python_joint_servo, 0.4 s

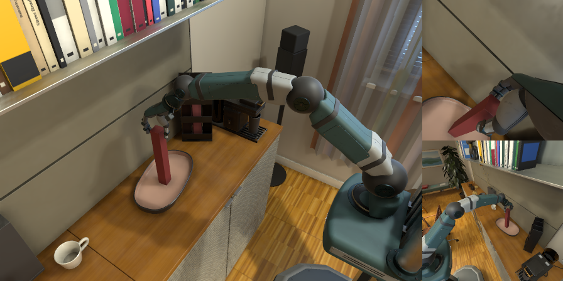R joints -12 45 60 37 5, 776 166 1133, 0 6 -100, 99 13 1, 58, tips 15 10 125, 21 82 125, 4 83 126. Torso joints 701. Camera 144 767 1852, 41 -62 -66, -83 -55 0
arm.servo_j([-0.203, 0.786, 1.052, 0.649, 0.091])
arm.gripper.move(0.058)
arm.move_thumb(0.015, 0.010, 0.125)
arm.move_index(0.021, 0.082, 0.125)
arm.move_middle(0.004, 0.083, 0.126)
torso.move(0.701)

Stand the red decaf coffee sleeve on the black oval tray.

arm.servo_j([-0.202, 0.772, 1.030, 0.685, 0.091])
arm.gripper.move(0.081)
arm.move_thumb(0.016, -0.005, 0.125)
arm.move_index(0.021, 0.098, 0.125)
arm.move_middle(0.004, 0.101, 0.125)
